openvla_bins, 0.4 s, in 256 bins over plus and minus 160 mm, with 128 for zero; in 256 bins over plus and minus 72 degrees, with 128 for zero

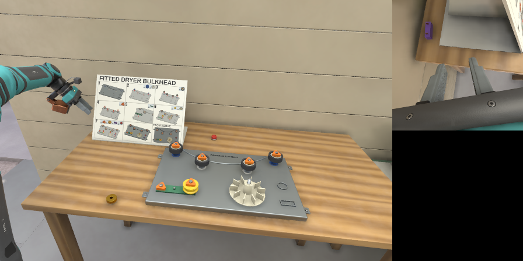R -527 -102 1137, 56 64 52, 22 49 -84, 36. Camera 595, 4 -86 -50

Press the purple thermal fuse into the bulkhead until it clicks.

162 124 171 130 115 116 83
